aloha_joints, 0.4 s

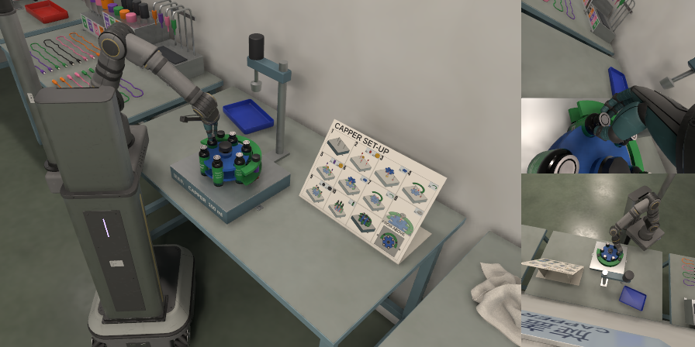R joints 121 18 12 114 39 60 -122, 44 -352 176, 0 0 -100, 98 -18 0, 23, tips 12 21 104, 20 57 105, 5 56 106. Torso joints 586. Base. Camera -1281 -448 1082, 77 -5 -63, -5 -100 1
[2.103, 0.313, 0.216, 1.994, 0.673, 1.054, -2.122, 0.29, 0.012, 0.021, 0.104, 0.020, 0.057, 0.105, 0.005, 0.056, 0.106, 0.586, 0.000, 0.000, 0.000]

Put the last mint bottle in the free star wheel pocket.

[2.099, 0.292, 0.216, 1.987, 0.675, 1.068, -2.093, 0.37, 0.012, 0.019, 0.104, 0.020, 0.060, 0.105, 0.005, 0.061, 0.106, 0.586, 0.000, 0.000, 0.000]
